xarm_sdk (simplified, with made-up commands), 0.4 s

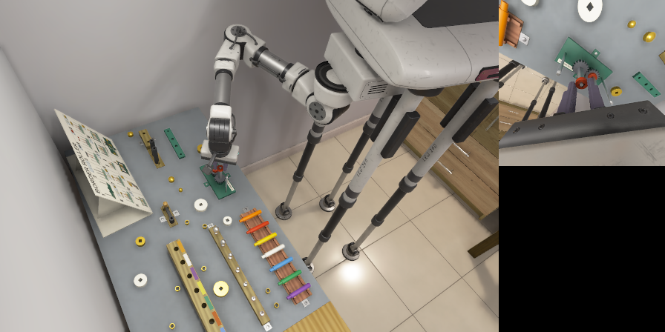R 568 -2 110, -8 -15 -99, 90 -44 0, 22. Base. Camera 761 652 1056, -25 -54 -81, -95 29 10
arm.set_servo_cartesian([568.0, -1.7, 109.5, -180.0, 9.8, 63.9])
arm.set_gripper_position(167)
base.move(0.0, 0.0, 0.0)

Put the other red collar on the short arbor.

arm.set_servo_cartesian([567.1, -0.9, 73.8, -180.0, 9.8, 63.9])
arm.set_gripper_position(0)
